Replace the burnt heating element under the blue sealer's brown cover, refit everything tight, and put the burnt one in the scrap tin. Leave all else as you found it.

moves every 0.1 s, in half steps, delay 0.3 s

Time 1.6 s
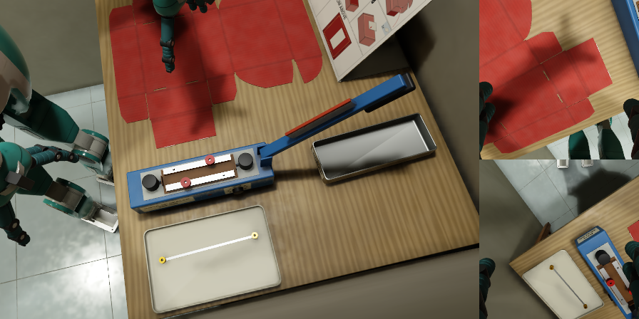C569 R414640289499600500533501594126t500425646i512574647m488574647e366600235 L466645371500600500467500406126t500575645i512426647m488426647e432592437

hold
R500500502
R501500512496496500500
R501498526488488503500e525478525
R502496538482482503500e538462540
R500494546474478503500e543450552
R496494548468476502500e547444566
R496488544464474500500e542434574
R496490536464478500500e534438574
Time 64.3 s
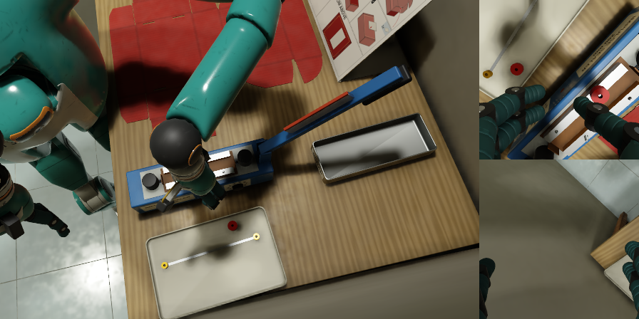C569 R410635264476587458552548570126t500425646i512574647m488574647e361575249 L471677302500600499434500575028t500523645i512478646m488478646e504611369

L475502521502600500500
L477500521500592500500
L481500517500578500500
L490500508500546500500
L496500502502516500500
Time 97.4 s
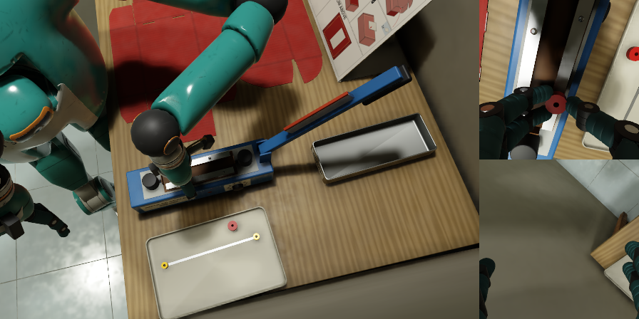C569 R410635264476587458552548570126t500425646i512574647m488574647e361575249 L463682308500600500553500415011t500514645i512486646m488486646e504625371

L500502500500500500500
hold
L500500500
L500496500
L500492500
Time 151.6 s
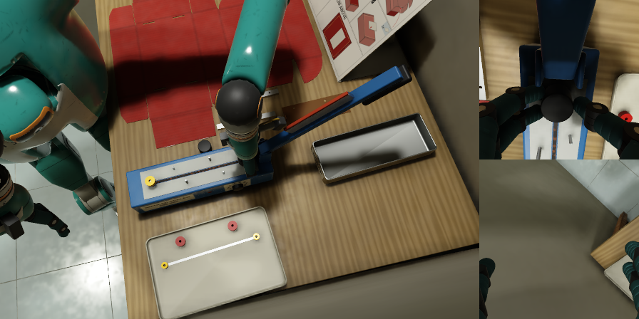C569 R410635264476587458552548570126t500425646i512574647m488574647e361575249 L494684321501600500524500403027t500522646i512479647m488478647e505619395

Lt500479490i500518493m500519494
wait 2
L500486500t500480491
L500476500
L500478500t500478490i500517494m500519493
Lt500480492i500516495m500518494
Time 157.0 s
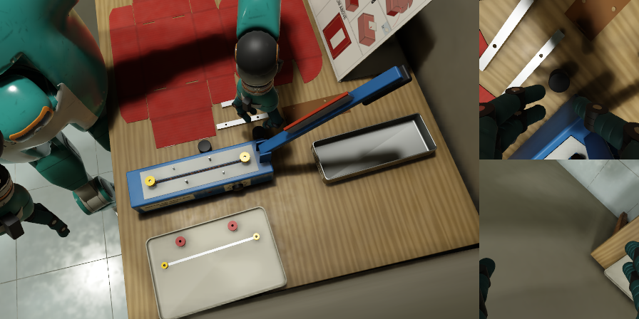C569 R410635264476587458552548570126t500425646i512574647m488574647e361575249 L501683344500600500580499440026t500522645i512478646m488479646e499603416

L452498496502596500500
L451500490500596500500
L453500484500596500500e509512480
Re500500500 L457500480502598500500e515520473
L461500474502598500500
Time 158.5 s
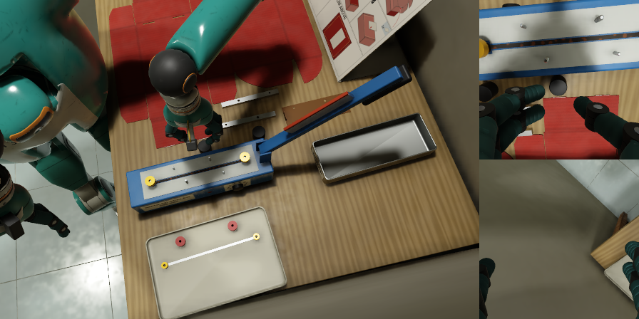C569 R410635264476587458552548570126t500425646i512574647m488574647e361575249 L467678329500600500400500508029t500524646i512478646m488478647e505618392

L464500468500598500500
L462500468500598500500
L462500470500596500500
L462500468502598498500
L464500468502596498500
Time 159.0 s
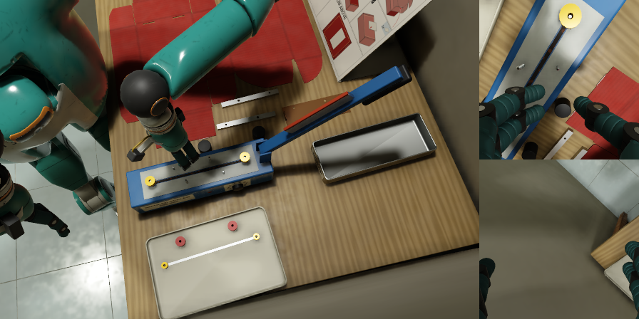C569 R410635264476587458552548570126t500425646i512574647m488574647e361575249 L458677321500600500438500578029t500524646i512478646m488478647e505622379

L464500468500594500500
L467502472500588500500
L473502477500574500500
L481502485500554500500
L490502493500528500500
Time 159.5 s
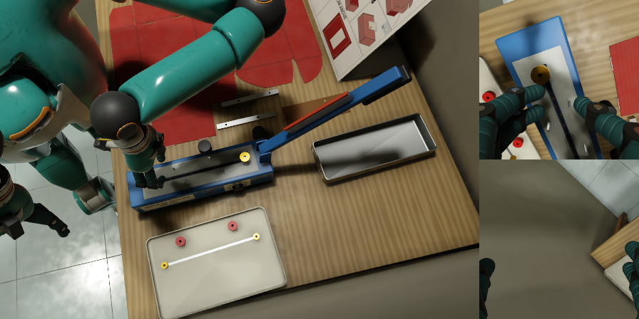C569 R410635264476587458552548570126t500425646i512574647m488574647e361575249 L448677312501600500522500597029t500524646i512478646m488478647e502625364

hold
hold
hold
L500514500t500497499i500501500m500502500
L500526500t500490497i500506498m500507498
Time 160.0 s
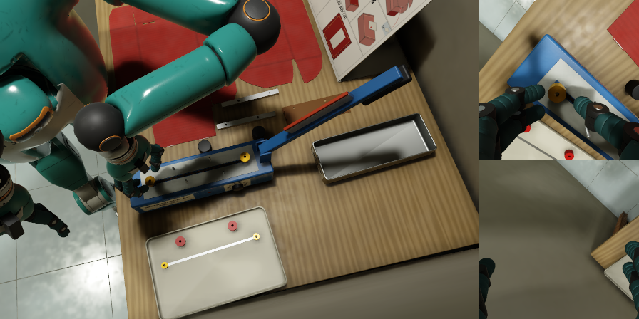C569 R410635264476587458552548570126t500425646i512574647m488574647e361575249 L444678309501600500560500580029t500524646i512478646m488478647e500625357

L500528500500500502500t500496499i500502499m500502499
L500524500t500491497i500508498m500507498
L500514500t500504501i500499501m500498501
hold
Lt500506502
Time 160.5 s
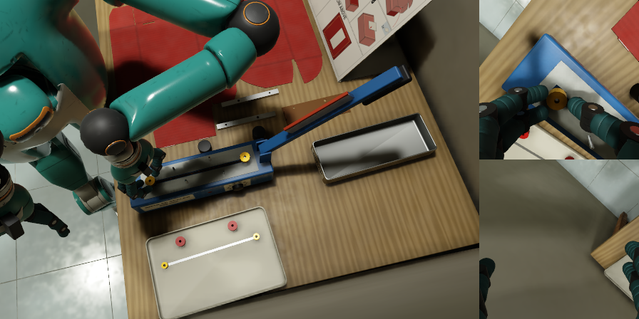C569 R410635264476587458552548570126t500425646i512574647m488574647e361575249 L444683309500600500560500580017t500517644i512482645m488483645e500628358

Lt500503501i500498501m500504501
Lm500504500
Lm500505500
Lm500505500
Lm500502500
Lt500493498i500506498m500506498
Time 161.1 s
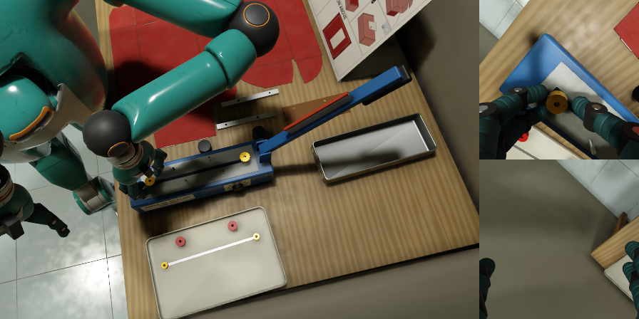C569 R410635264476587458552548570126t500425646i512574647m488574647e361575249 L444684309500600500560500580023t500522645i512480647m488485647e500629359

Lt500485495i500512496m500511495
Lt500480492i500516494m500516493
Lm500515493
Lt500489496i500509497m500512495
Lt500490497m500511496
Lt500490496
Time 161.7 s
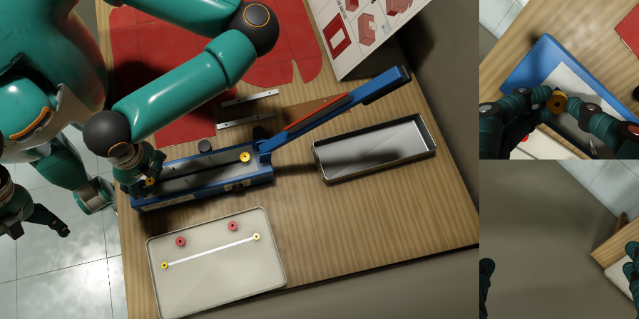C569 R410635264476587458552548570126t500425646i512574647m488574647e361575249 L444684309500600500560500580011t500515643i512485645m488487646e500629359

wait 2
L498500502500454500500
L498500502500408500500
L498500502500390502500
L496500500500390502500t500488495i500511497m500513495
L496500500500388500500t500486494i500512496m500515494
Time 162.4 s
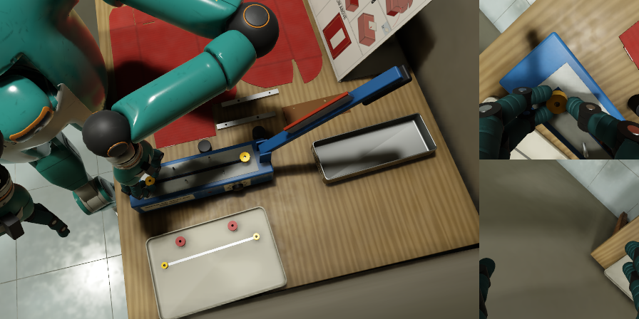C569 R410635264476587458552548570126t500425646i512574647m488574647e361575249 L444684309500600500540500592012t500515644i512485645m488487646e500629359

L496500500500388500500t500484492i500514495m500516493
L498500498500388500500i500512495
L498500498498390500500
L498500498498390500500e502494498
L498500496500388502500
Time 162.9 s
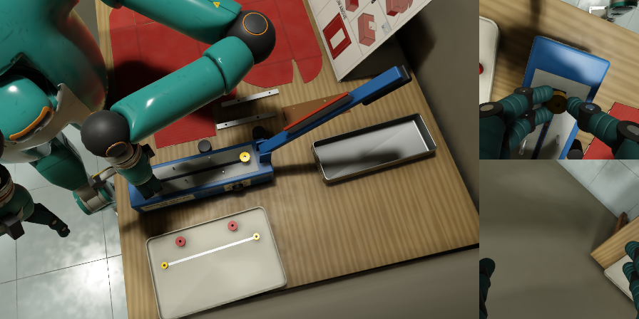C569 R410635264476587458552548570126t500425646i512574647m488574647e361575249 L443684309500600500441500581011t500514644i512486645m488488646e499634359

L500500496500388502500
L500500496498388502500e498506498
L500500496498388500500e504486496
L502500496500388500500
L502500496500390502500
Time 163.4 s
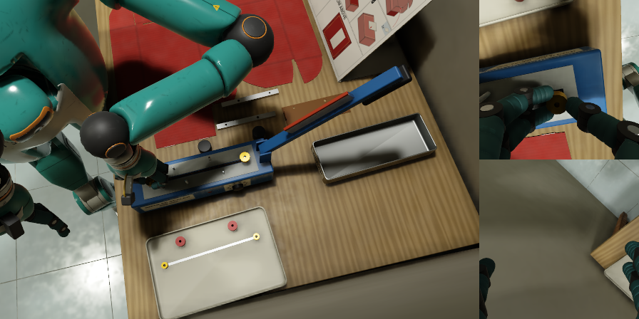C569 R410635264476587458552548570126t500425646i512574647m488574647e361575249 L443684309500600500402500481010t500514644i512486645m488488646e498636358

L502500496500388502500e500498502
L502500496500388500500e504486500
L504500498500388500500
L504500498498388500500
L504500498498388500500e502502502
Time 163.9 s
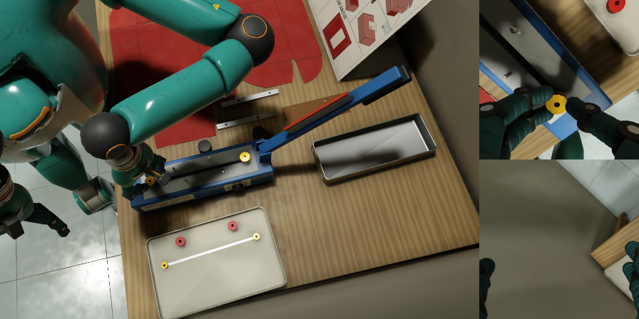C569 R410635264476587458552548570126t500425646i512574647m488574647e361575249 L443684308500600500457500410010t500514643i512486645m488488646e498635358

L504500500500388500500e504488500
L504500500500388500500
L504500500500388500500
L504500502498388502500e502494504
L502500502498390500500
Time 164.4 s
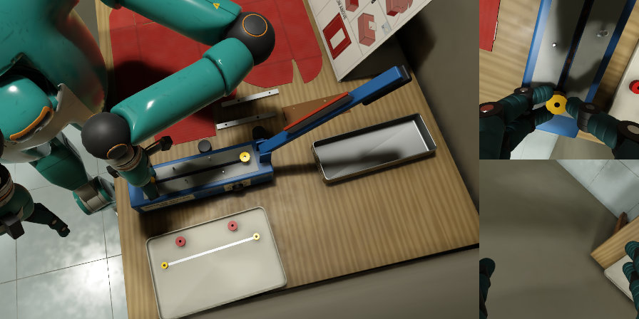C569 R410635264476587458552548570126t500425646i512574647m488574647e361575249 L443684308500600500556500417010t500514643i512486645m488488646e498634358

L502500502500390500500e500502502
L502500502500388502500
L502500502500396502500t500490496i500508497m500511496
L500500502500432500500t500497499i500503499m500504499
L500500500500480500500t500501500i500499500m500499500
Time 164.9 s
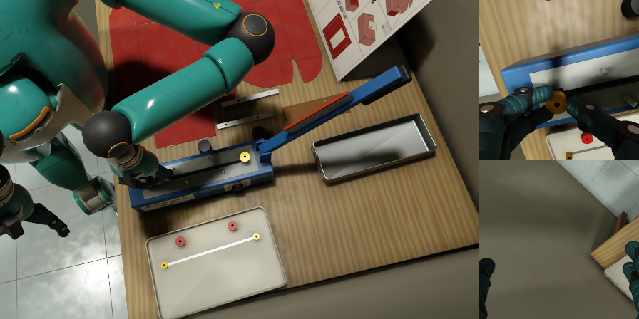C569 R410635264476587458552548570126t500425646i512574647m488574647e361575249 L444684308500600499599500517010t500514643i512486645m488488646e498636359

L502500500500540500500t500502500i500498500m500498500
L502500498500586498500t500503500i500497500m500497500
L500500498502608498500
L498500498502612500500t500500499
L500500498500612500500t500499500
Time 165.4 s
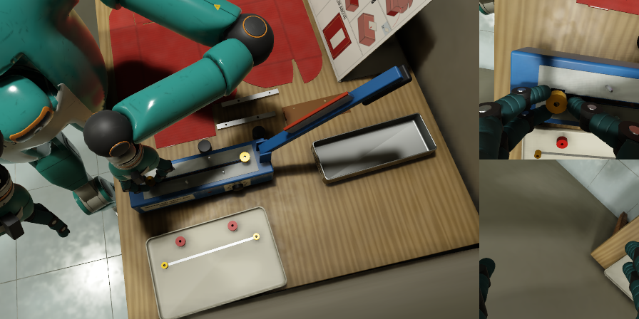C569 R410635264476587458552548570126t500425646i512574647m488574647e361575249 L444684308500600499597501524015t500516644i512483646m488485647e498637360

L500500498500612498500t500499500
L498500498500610498500
L498500498500610500500m500500499
L498500500500612500500e506478498
L498500500500612500500
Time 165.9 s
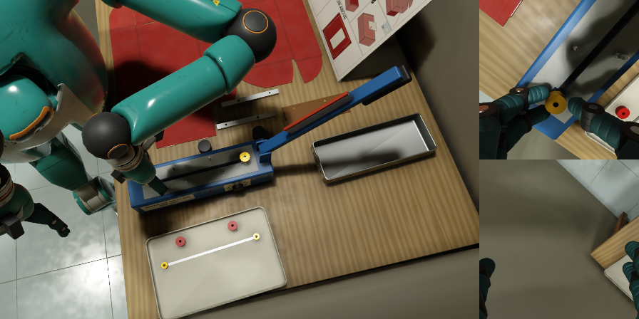C569 R410635264476587458552548570126t500425646i512574647m488574647e361575249 L444684308500600500563500422017t500517644i512482646m488483647e499632358

L498500500500612500500
L498500500500610498500
L498500500500610498500
L498500500500610500500
L498498502500612500500
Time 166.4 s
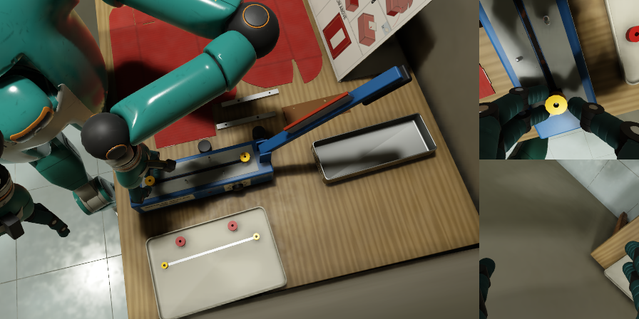C569 R410635264476587458552548570126t500425646i512574647m488574647e361575249 L443684308500600500474500403018t500517644i512482646m488483646e500628357

L500500502500612498500
L498500502500612498500e502480498
L498500502500612500500t500502500i500499500m500497500
L500500502500610500500t500502501
L500500502500612500500m500497501
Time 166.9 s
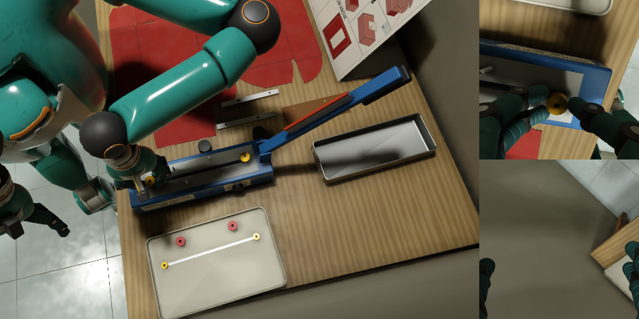C569 R410635264476587458552548570126t500425646i512574647m488574647e361575249 L443684308500600499401500483018t500517644i512482646m488483646e500623356

L502500502500612498500t500502501i500499501
L502500502500610498500t500502501i500499501
L502500502502610498500i500499501
L502500502502612500500i500499500
L502500500500612500500t500501500e502482500
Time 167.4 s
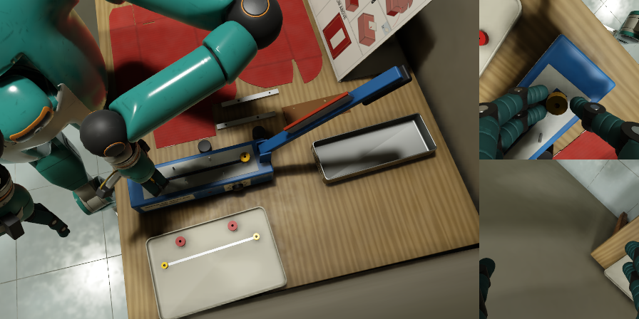C569 R410635264476587458552548570126t500425646i512574647m488574647e361575249 L443684309500600499428501569023t500520645i512481646m488480647e501620357

L502500500500610500500t500499500i500501500m500501500
L502500500500612498500t500495499i500505499m500505499
L504500500500604498500t500497500i500503500m500504500
L502500500500566500500t500496500i500504500m500505500
L500500500500526500500t500496500i500504500m500505500
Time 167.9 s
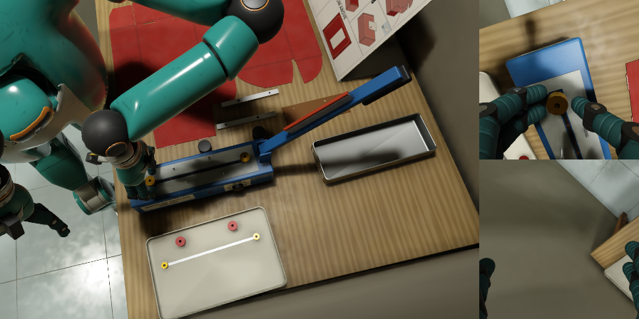C569 R410635264476587458552548570126t500425646i512574647m488574647e361575249 L443684309500600499533500594022t500519645i512481646m488481647e501616356

Lt500496500i500504500m500505500
L500500500500502500500t500501500i500501500m500501500
Lt500493497i500505498m500506497
Lt500485493i500511496m500512495
L500500500500492500500t500481491i500514494m500515494
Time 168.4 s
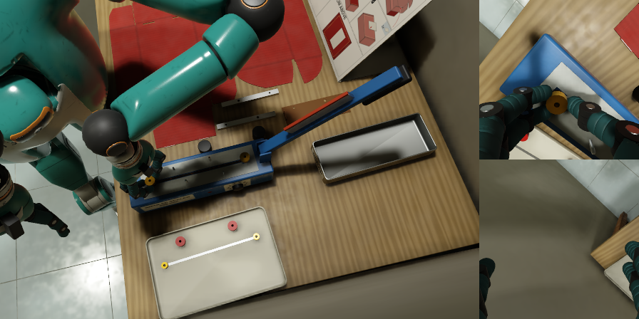C569 R410635264476587458552548570126t500425646i512574647m488574647e361575249 L444684309500600499560501580014t500516646i512485647m488485647e501615356

L500498500500454500500t500485493i500511495m500512495
L498498500500412500500t500487494i500510496m500510496
L498498500500392502500t500488495i500509497m500509497
L498498500500390502500t500490496i500507497m500507497e498506500
L498498498500388500500
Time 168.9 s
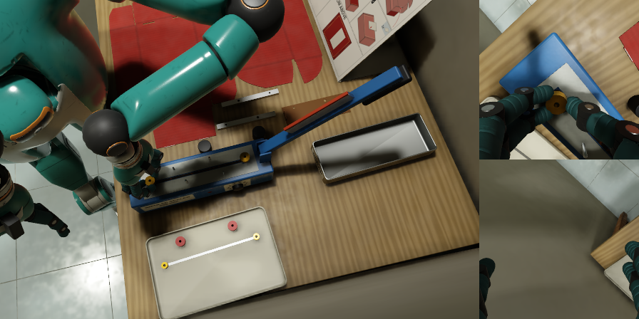C569 R410635264476587458552548570126t500425646i512574647m488574647e361575249 L444684309500600500540500592010t500514644i512487646m488487646e501616357

L496500498500388500500m500508497
L498500498500388502500m500507497
L498498498498388502500
L498498498500388500500
L498498496500390500500
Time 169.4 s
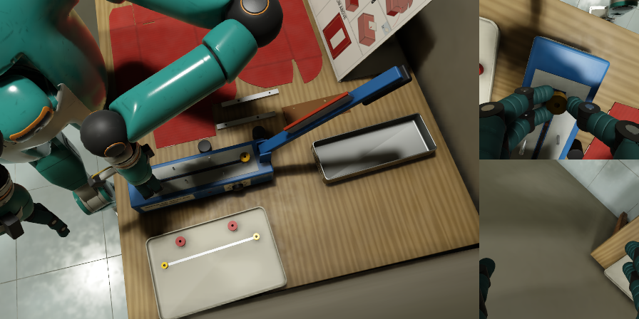C569 R410635264476587458552548570126t500425646i512574647m488574647e361575249 L443684309500600500442500581011t500515645i512487646m488487646e501619356

L500500496500390500500e498506498
L500500496498390500500
L500498496498388502500t500491497i500506498m500507498
L502498496500388502500
L502500496500390500500
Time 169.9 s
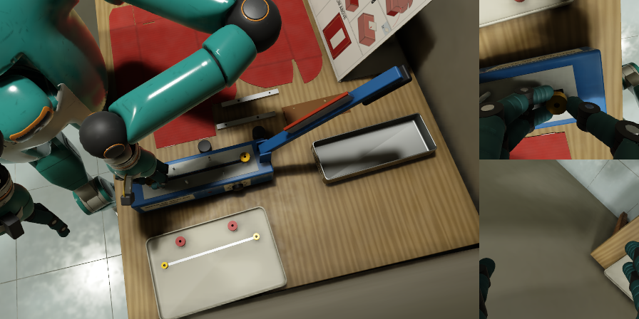C569 R410635264476587458552548570126t500425646i512574647m488574647e361575249 L443684309500600500400500491011t500515645i512487646m488487646e500622356

L502500498500388500500
L504500498500388500500
L504500498500388500500
L504500500498388500500e500508504
L504500500498388500500
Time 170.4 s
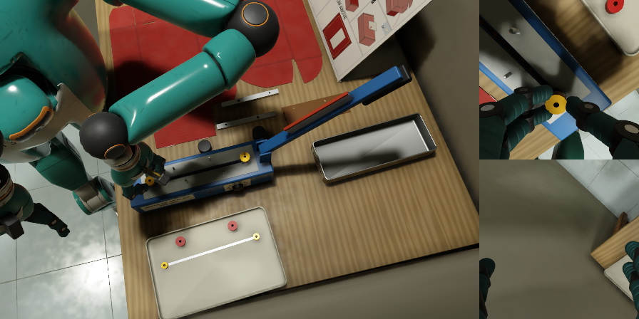C569 R410635264476587458552548570126t500425646i512574647m488574647e361575249 L443684308500600500457500410011t500514645i512486646m488486646e500626357

L504500500500390502500
L502500500500390502500
L502500502500388500500
L502500502500388500500
L502500502500388502500
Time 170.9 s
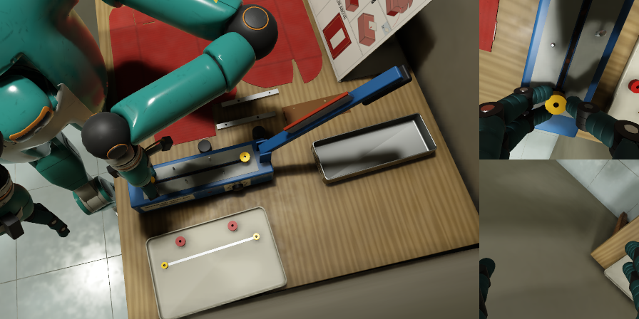C569 R410635264476587458552548570126t500425646i512574647m488574647e361575249 L444684308500600500556500417011t500514645i512486646m488486647e499630358

L500500502500388502500t500493497i500506498m500507498
L500500502500388500500t500494498m500506498
L500500502500396500500t500496499i500504499m500504499e496512500
L500500502500434500500t500498500i500501500m500501500
L500500500500480500500t500500499i500499500m500499500
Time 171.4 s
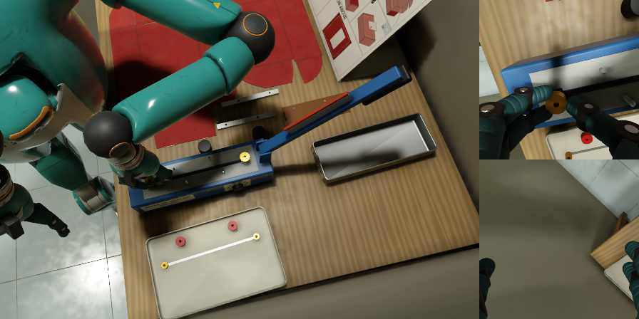C569 R410635264476587458552548570126t500425646i512574647m488574647e361575249 L444684308500600500599500517011t500514645i512486646m488486647e498636359

L500500500500540500500t500502500i500498500m500498500
L500500498500586500500t500503500i500497500m500497500
L500500498500608500500t500504500i500496500m500495500
L500500498500612498500t500504500i500496500m500494500
L500500498500610498500t500503500i500498500m500496500
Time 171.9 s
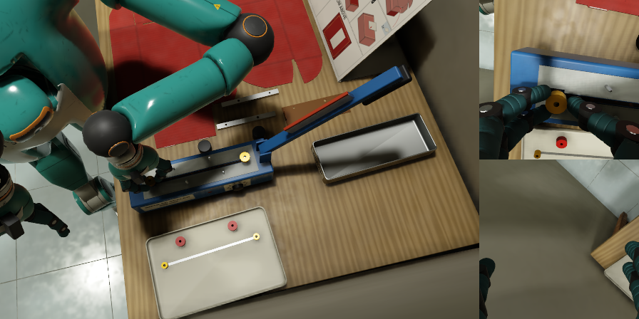C569 R410635264476587458552548570126t500425646i512574647m488574647e361575249 L444684309500600499597500524016t500516645i512483647m488485647e498636359

L498500498500610500500t500502500i500499500m500498500
L498500498500612500500
L498500498500612498500t500501500
L498500498500610498500
L498500500500612498500e504478494
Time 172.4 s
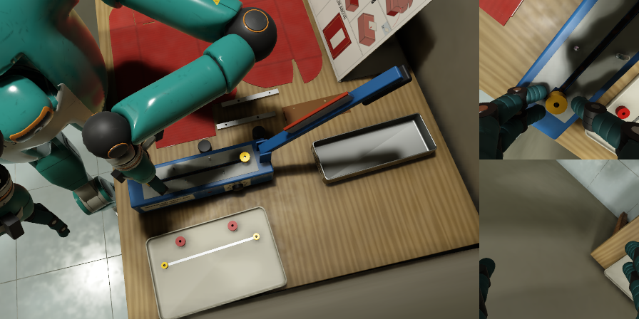C569 R410635264476587458552548570126t500425646i512574647m488574647e361575249 L444684308500600499563500422025t500521645i512480647m488479647e499631358

L498500500500612500500
L498500500500610500500
L498498500500610498500
L498500502500612498500
L498500502500612500500
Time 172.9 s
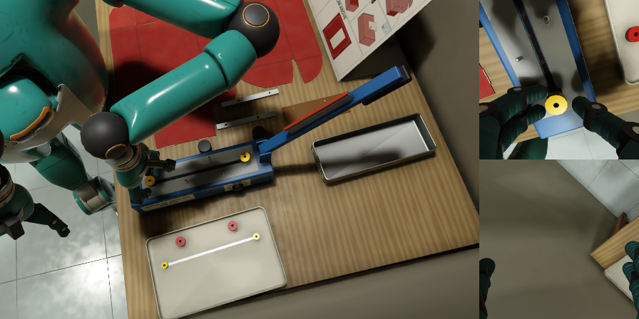C569 R410635264476587458552548570126t500425646i512574647m488574647e361575249 L443684308500600499475499403025t500522645i512480647m488479647e500627357

L498500502502610500500
L498500502500610498500
L500500502500612498500e502480500
L500500502500612500500
L500498502500612500500
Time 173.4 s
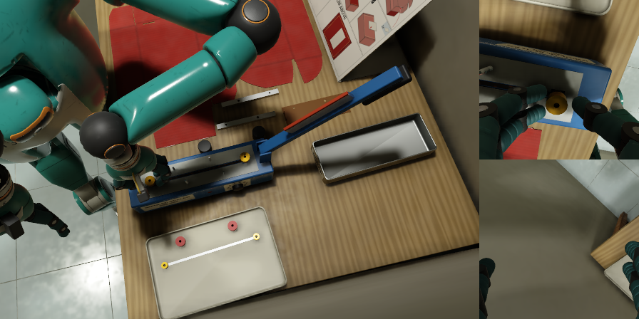C569 R410635264476587458552548570126t500425646i512574647m488574647e361575249 L443684308500600500402500482025t500522645i512480647m488479647e500623356

L502502504500612498500
L502500502500612498500
L502500500500610500500
L502500500500612500500
L502500500500610498500
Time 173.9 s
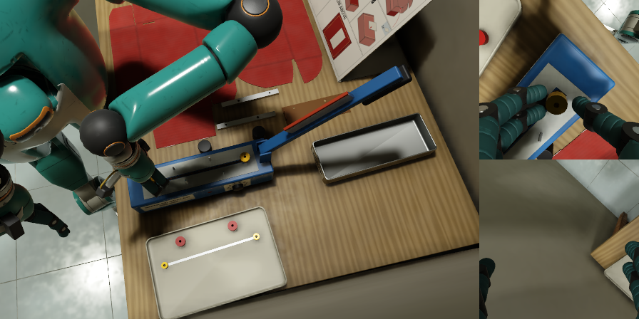C569 R410635264476587458552548570126t500425646i512574647m488574647e361575249 L443684309500600499435501576025t500522645i512480647m488479647e501619357

L502500500500612498500t500499500i500501500m500501500e500482496
L502500500502612498500t500496499i500503499m500504499
L504498500502604498500t500497500i500503500m500504500
L502500500500568500500t500495500i500505500m500506500
L500500500500528500500m500505500
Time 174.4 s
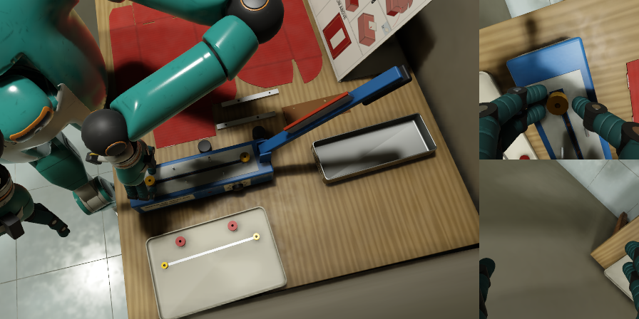C569 R410635264476587458552548570126t500425646i512574647m488574647e361575249 L443684309500600500533500595023t500521645i512481646m488480647e501616356

Lt500496500i500505500m500506500
Lt500499500i500501500m500501500
L500500500t500496498i500503498m500504498
Lt500491496i500506497m500506497
L500500500500492500500t500489495i500508497m500508496
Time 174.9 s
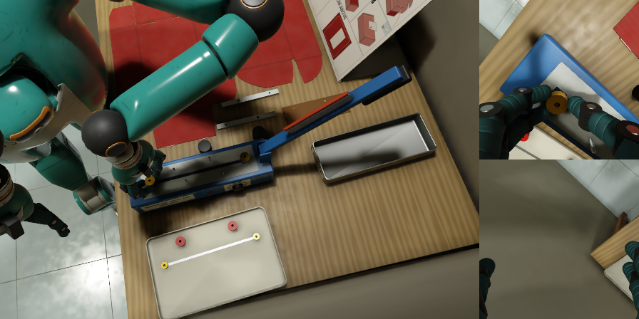C569 R410635264476587458552548570126t500425646i512574647m488574647e361575249 L444684309500600500560500580015t500517646i512484647m488485647e501615356

L500500500500454502500t500490496m500508497
L498498500500412502500
L498498500500392500500t500492497i500505498m500505498
L496498500500390500500t500493498i500504499m500504499
L496498500498388500500t500492497i500505498m500505498
L498500498498388500500t500491497i500506498m500506498e500506500
